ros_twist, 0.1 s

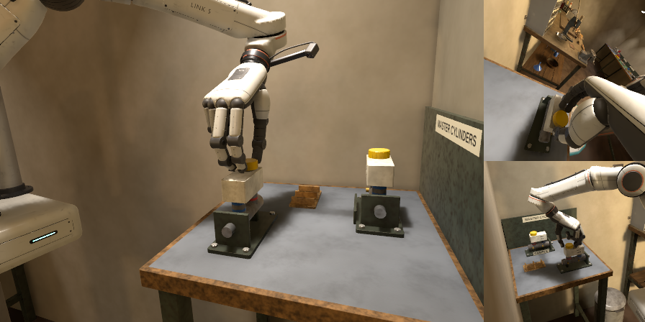R 494 368 151, -1 1 -100, -7 -100 -1, 49, tips 21 31 177, 33 101 178, 9 101 178, -14 58 90, -30 54 82. Base. Camera 795 -132 277, -52 83 -22, 85 52 -6

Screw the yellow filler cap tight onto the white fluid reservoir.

twist: {linear: {x: 0.004, y: -0.002, z: -0.001}, angular: {x: 0.03, y: 0.01, z: 1.86}}
gripper: {position: 0.049}
thumb: {thumb_x: 0.000, thumb_y: 0.000, thumb_z: 0.000}
index: {index_x: 0.000, index_y: 0.000, index_z: 0.000}
middle: {middle_x: 0.000, middle_y: 0.000, middle_z: 0.000}
ring: {ring_x: 0.000, ring_y: 0.000, ring_z: 0.000}
little: {little_x: 0.000, little_y: 0.000, little_z: 0.000}
cmd_vel: {linear: {x: 0.000, y: 0.000}, angular: {z: 0.00}}
